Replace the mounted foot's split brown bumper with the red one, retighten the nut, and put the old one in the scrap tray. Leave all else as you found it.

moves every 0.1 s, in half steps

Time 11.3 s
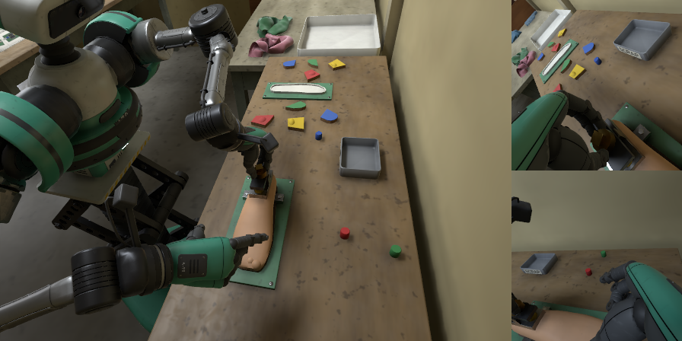C545 R480608325517564574597500477071t515488623i515606624m506543575r490540567l479539559e367604287 L493619374501600499453499412022t512471624i524434625m507434624r490458556l478459551e471562435

L504504500502494504500t507473490i498511497m499508497
L504502498502496504500t503487497i499505499m500504499e495496490
L504500498500540502500t499501500i500501500m501500500e499466518
L504500500498590500500t500501500i500499500m501499500e504440556
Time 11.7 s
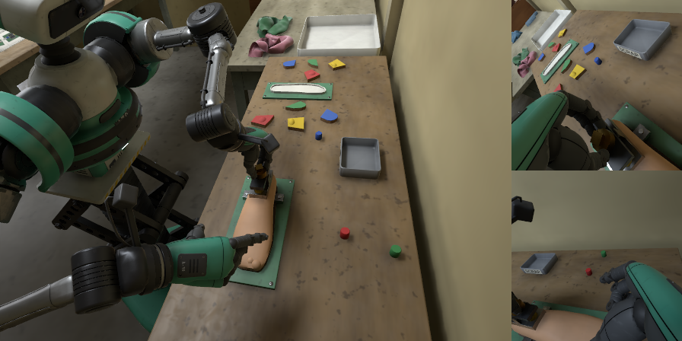C545 R480608325517564574597500477071t515488623i515606624m506543575r490540567l479539559e367604287 L494619374501600499446499416024t512472624i524433625m506433625r490457556l478459551e470559435

L502498502500620500500t500502500i500499500m500499500
L500496504500626500500t500501500i500497500m500499500
L500498504500626498500t500502500i500496500m500497500
L502496504498626498500t501508499i500493500m500493500r500502503l501502502
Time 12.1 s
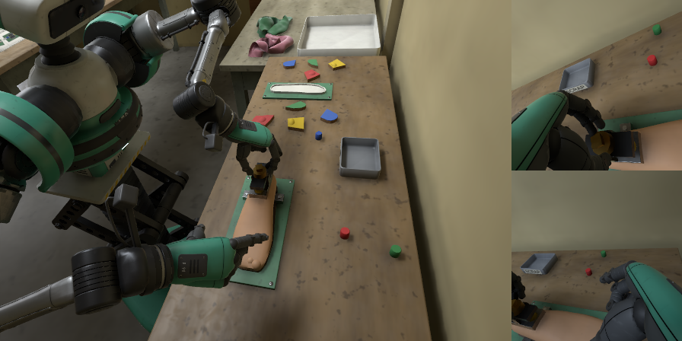C545 R480608325517564574597500477071t515488623i515606624m506543575r490540567l479539559e367604287 L494618374500600500401500486031t513477625i524430625m507431625r490457556l478459551e473552454

L502496504498626500500t502507499i500495500m500495500r500502506l501502505e503512620
L500498502498626500500t502505500i500498500r500501505l500501504
L500498502498616500500t501500500r500500503l500501503e494528587
L500500500498604500500r500500502l500499503
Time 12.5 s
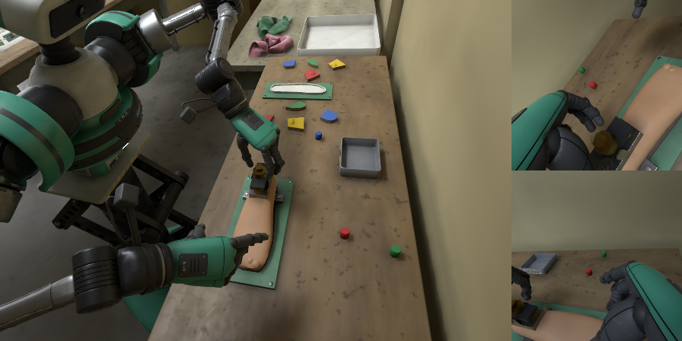C545 R480608325517564574597500477071t515488623i515606624m506543575r490540567l479539559e367604287 L494618374500600500426500567042t514483624i524426625m507426625r490459561l478461555e473556475

L502498500498598500500m500499500r500500502l500500503
L502500500498594500500r500500502
L502498500498592502500r500500502l500500502
L502500500498596502500r500500502l501500501e513580483
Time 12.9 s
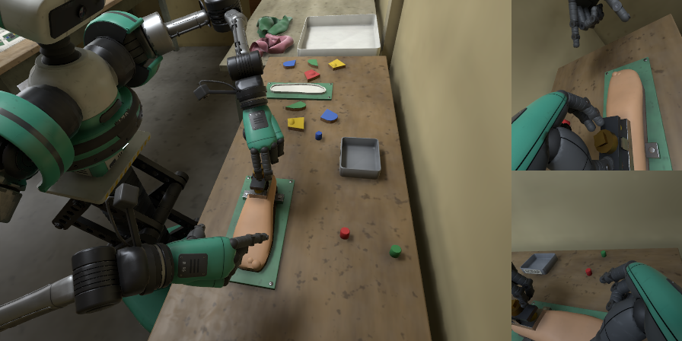C545 R480608325517565574597500477071t515488623i515606624m506543575r490540567l479539559e367604287 L494618374501600500483500599041t514482624i524426625m507425625r490459564l478461558e474565480

R500500500 L500500502496604502500r500500502l501500501e515596459
L500502502496612500500t501496500i500503500m500504500
L500502502496620500500i500504500
L500502500498624498500t500496500i500504500m500505500
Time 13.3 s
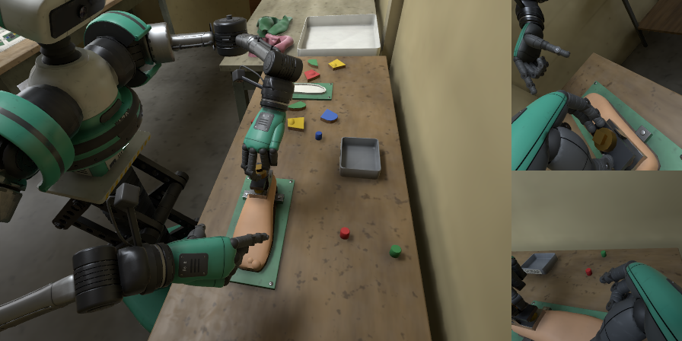C545 R480608325517565574597500477071t515488623i515606624m506543575r490540567l479539559e367604287 L494619375500600499556500583036t515479624i524428625m507428625r490459565l479461559e476579468

L498504498498626498500t500497500i500504500m500505500
L498504498498610498500t500497500i500499500e491484380
L498502500500566500500t500497500m500499500
Lt500497500
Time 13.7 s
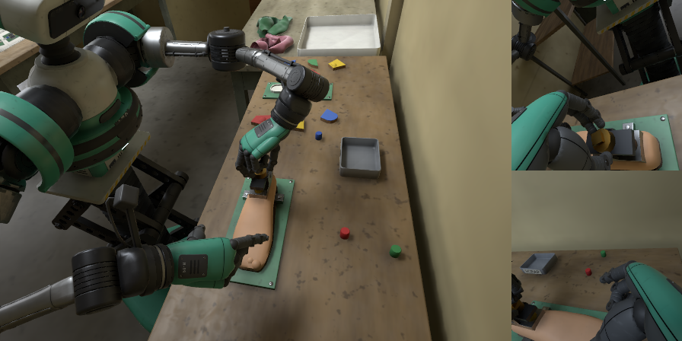C545 R480608324517564574597500477071t515488623i515606624m506543575r490540567l479539559e367604287 L494619374499600499597501525030t515475624i524429625m507431625r490459566l479461559e475578446

Lt500497500
L502500502502480498500t500497500
L502498500502434500500t500497500
L500498500502394500500t500497500e510510614
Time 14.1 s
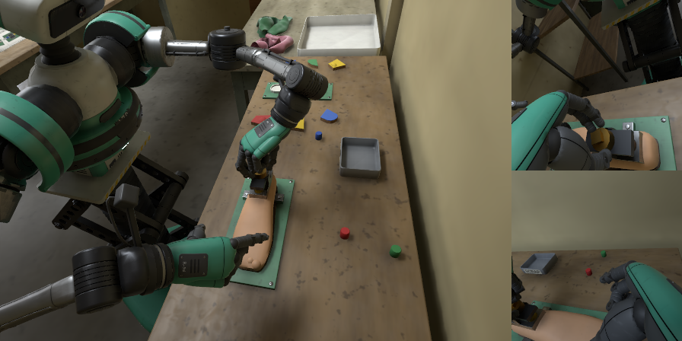C545 R480608325517564574597500477071t515488623i515606624m506543575r490540567l479539559e367604287 L494619374501600500591500542029t515472624i524428625m507429625r490459566l479461559e476579451

L500496502502378502500t500497500
L498496502502376502500t500497500
L498498500500382502500t500497499i500502500m500502499e489478597
L496498498500388500500t501491497i499506499m499506498r500500498l500500498
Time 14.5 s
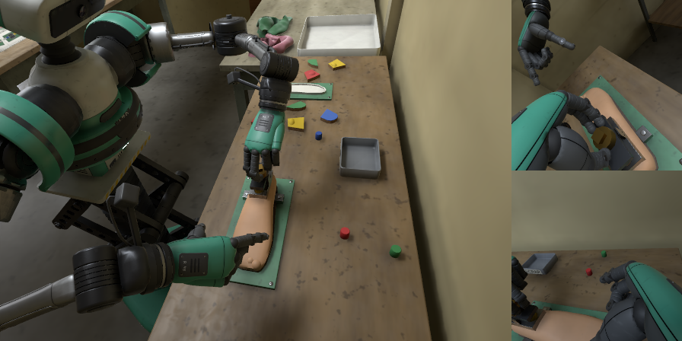C545 R480608325517564574597500477071t515488623i515606624m506543575r490540567l479539559e367604287 L494619375500600501529499596027t515471624i524428625m507429625r490459566l479461559e476578474

L498498498500394500500t502485495i499509498m499508497r500500497
L498498496500400500500i499507499m500506499l501500497
L498498496500402500500t504485496r500500497e498472502
L498498496500398500500i499506499r500500497l501499498
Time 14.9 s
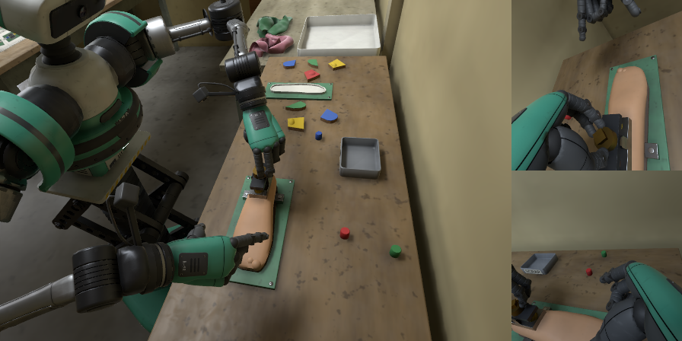C545 R480608325517565574597500477071t515488623i515606624m506543575r490540567l479539559e367604287 L494619375499600500459499591021t513469623i524431625m506435624r490460562l479461556e474570481

L500500494500394500500t505485496l500500498
L500500494502388498500r500500497l500500498
L500500494502380500500i499504499l500500498
L502500494502374500500t507484495r500499497l500499498e508484389
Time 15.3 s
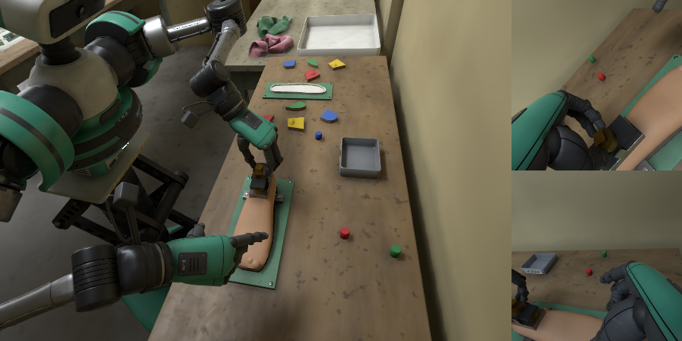C545 R480608325517565574597500477071t515488623i515606624m506543575r490540567l479539559e367604287 L493619375499600499407499536021t512470624i524432625m506435624r490460559l479460554e476567469

L502500494504374500500l500499498
L501502492506374500500l500499498e489478376
L501504492504376502500t508484495r499499499e475450382
L501504492504376500500l500499499e463442384
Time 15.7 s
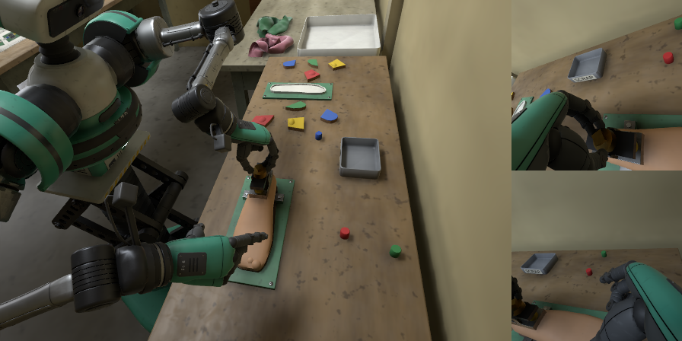C545 R480608325518565574597500477071t515488623i515606624m506543575r490540567l479539559e367604287 L493619374499600499413499451021t511470623i523432625m506435624r490459557l478459551e474561446

L504502494504382500500t507488497i500503499r500499499e473498404
L506502494504416502500t502496500i500501500m500501500r501500500
L506502498502466502500t500501501i500501500m500501500l500501501
L506500500500534500500t500502500i500499500m500500499r500501501e499472518
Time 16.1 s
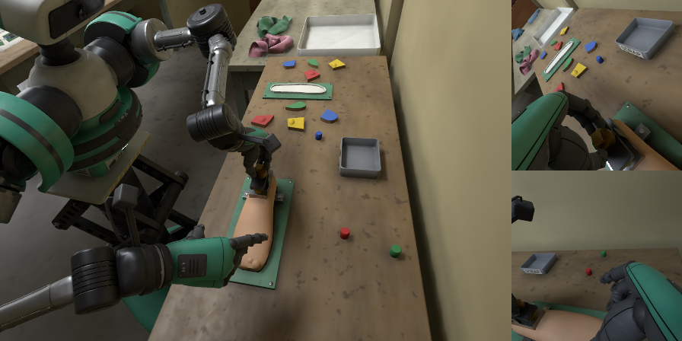C545 R480608325517564574597500477071t515488623i515606624m506543575r490540567l479539559e367604287 L494619374500600499455500411024t510471624i523431625m506433625r491458556l478458551e470561434

L502500500498590498500t501502500m500499500e504442552
L500496502498620498500t501502499i500497500m500499499
L500496504498626500500t501506500i500494500m500495500r500500501l501500501
L502496504500626500500t503508500m500494500r500501504l500500503
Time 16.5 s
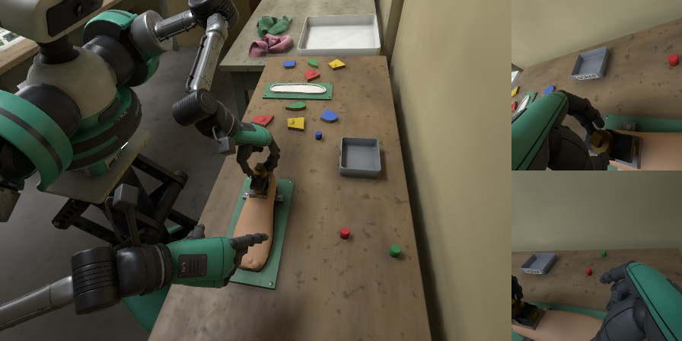C545 R480608325517564574597500477071t515488623i515606624m506543575r490540567l479539559e367604287 L494618374500600499406499465032t511476624i523428625m506430624r490459557l478459552e472552448

L504496502498626498500t504507500i500498500m500495501l500501503
L502496500498626498500t503503501r500501506e505510616
L500496502498624500500l501502503
L500496502498616500500r500499503l501501503e495528589
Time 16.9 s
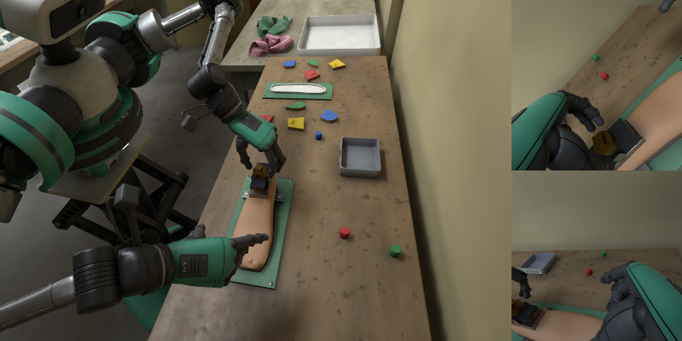C545 R480609325517564574597500477071t515488623i515606624m506543575r490540567l479539559e367605287 L494618374500600501414499551041t515482625i523426625m506425625r490460564l478461556e473555471

L502496500496606500500t500499500r500500502l501501503
L502498500496598500500
L502500500498592500500l500500502e502538524
L504498500498590500500
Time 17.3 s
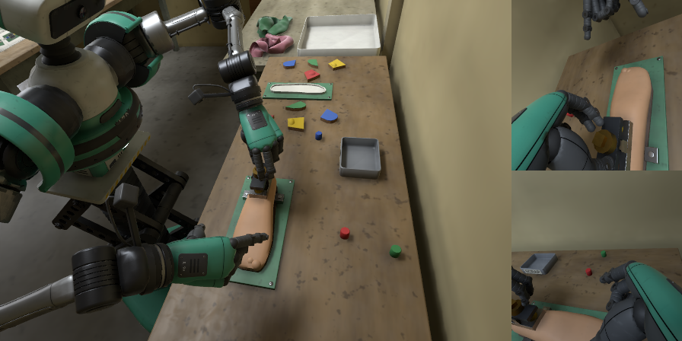C545 R480608325517565574597500477071t515488623i515606624m506543575r490540567l479539559e367604287 L493618374501600500468500595041t515481625i523426625m506425625r491460566l479462559e473562480

L502496500496596502500e513582485
L502500502496604502500e517604459
L502504504498612500500t500495500i500503501m500504501
L502504502498620498500t500494500
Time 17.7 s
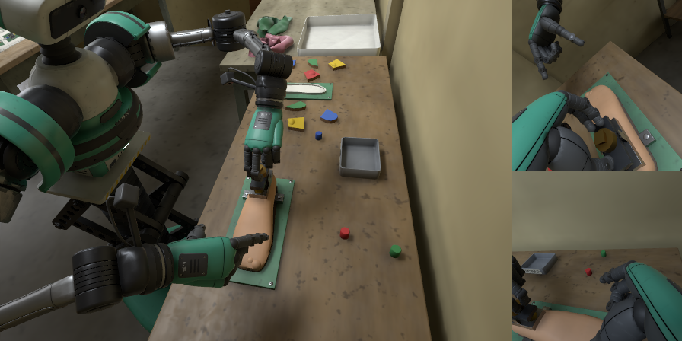C545 R480608325517565574597500477071t515488623i515606624m506543575r490540567l479539559e367604287 L494619375500600500537500593039t515480625i523426625m506426625r491460566l479461560e476578473

L498502498496624498500i500504500m500505500
L496504498498626500500t500495500i500506500m500506500
L498504498500610500500t500495500i500501500m500503500e489484378
L500500500500564500500t500495500m500500499
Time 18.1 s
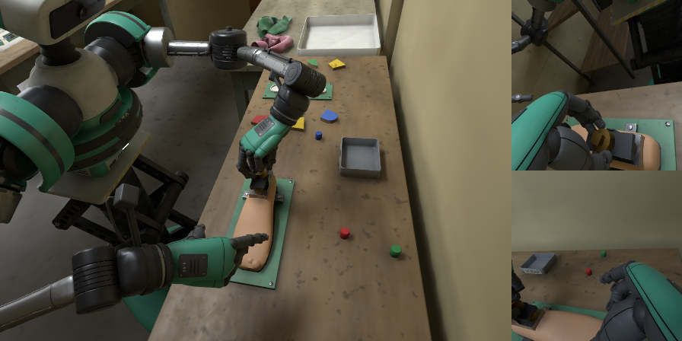C545 R480608325517565574597500477071t515488623i515606624m506543575r490540567l479539559e367604287 L494619374499600499594501534027t515474625i524431626m506432626r491460566l479461560e476579449

L500498502t500497499i500503499m500502499
Lt501491497i500507498m500505498r500499499l500499498
Lt501490497i500507499m500507499r500500497l501500497
Lt502489497m500506498l501499497
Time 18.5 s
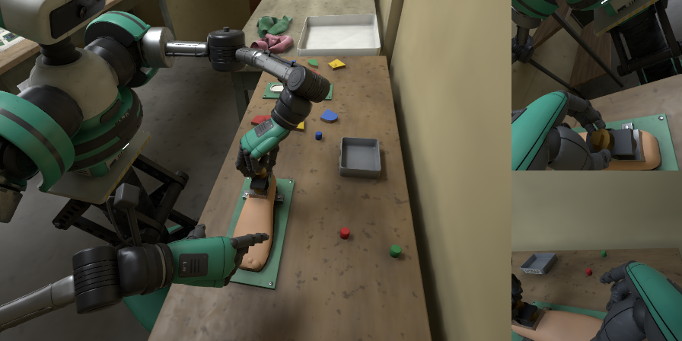C545 R480608325517565574597500477071t515488623i515606624m506543575r490540567l479539559e367604287 L494619374499600499597501525024t514472624i524433625m506433625r491460564l479461558e475578446

L500498502502498498500t502487497i499506499m500507498r500500497l501499497
L500498502502460498500t502488497i499505499m500506498r500500497
L502496502502412500500l500500498e511510593
L502496502502382502500t502487496i499506498r500500497l500500498
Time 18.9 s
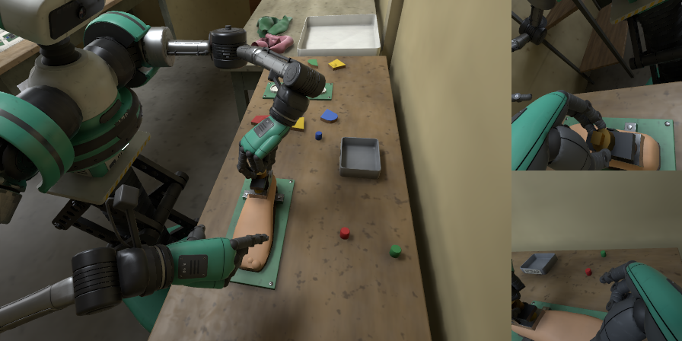C545 R480608325517564575597500477071t515488623i515606624m506543575r490540567l479539559e367604287 L494619374501600500586499551024t515472624i524433625m506433625r491460561l479460555e476579455

L502496502502376502500t502485496i499507498m500507498l500500498e497496623
L500496500502378500500t502485496i498509498m499509497r499499497l500499498
L500496500500384500500l500499498
L502498500500390500500
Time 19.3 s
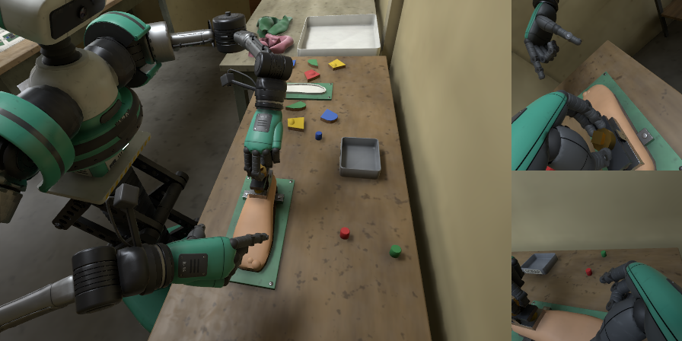C545 R480608325517564574597500477071t515488623i515606624m506543575r490540567l479539559e367604287 L494619374500600501519499598023t516471624i524432625m506434625r490459558l479459552e475577476

L502498500500398500500m500507497r500499499l500499499
L502498500500402500500t500484495l500499499
L502500498500400500500
L504500498500396500500t499484495r500498499
